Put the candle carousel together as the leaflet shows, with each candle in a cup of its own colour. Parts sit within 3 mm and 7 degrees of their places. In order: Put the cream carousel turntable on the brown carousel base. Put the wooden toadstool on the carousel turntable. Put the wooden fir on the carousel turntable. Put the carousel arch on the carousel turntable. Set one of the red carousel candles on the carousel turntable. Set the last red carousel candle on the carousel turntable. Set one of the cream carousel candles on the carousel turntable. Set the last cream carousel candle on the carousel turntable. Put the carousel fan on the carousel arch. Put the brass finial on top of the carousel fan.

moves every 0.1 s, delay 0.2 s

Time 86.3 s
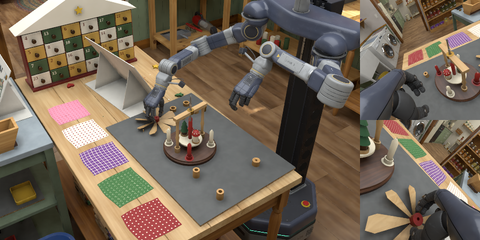C537 R475784630501600499438500421032t515523624i524570625m506570625r490540566l479540559e531737718 L560731580488599512568500573027t515474625i524433625m507433625r490460566l478461560e631684531

Rt500505500i500495500m500495500
Rt500505500i500495500m500495500
Rt499500500i500499500m500495500
R501497500t500507498i499496499m500497499
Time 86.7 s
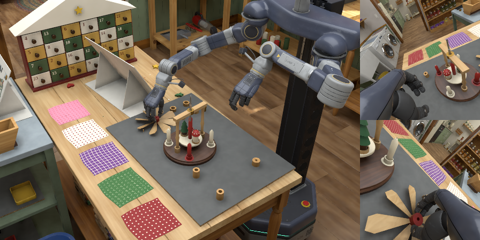C537 R475784630501600499438500421023t515526625i524564626m506564626r490540566l479540559e531737719 L560731580488599512568500573027t515474625i524433625m507433625r490460566l478461560e631684531

R501484500t501515496i499493498m499494497r500500497l500500498
R501468500t502520494i499492497m499494496e491484502
R501457501t501515496i499494498m500494497r500500497l500500497e489478502
R501451501t501515496i498492498m500493497r500500497e488476501
